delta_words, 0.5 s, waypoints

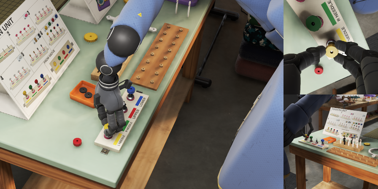R -44 1139 1041, 0 100 0, 56 0 -83, 16, tips 0 -21 176, 15 17 178, -15 17 178. Base. Camera 2071, 4 69 72, 100 -6 0

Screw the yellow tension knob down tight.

R right 2 cw 57 close 15t500509497i500492497m500493497 B500500500
